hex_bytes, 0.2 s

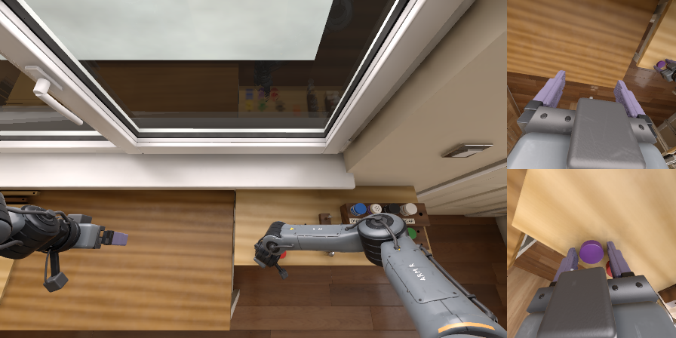R 48 973 8, 0 100 0, 64 0 77, 57. L -388 600 39, 0 100 0, 100 0 0, 94. Base. Head 0 69. Camera 986, 0 93 36, 100 0 0

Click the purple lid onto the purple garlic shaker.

7FE7FC7F9800800800B19800800800800800800000800800800800800
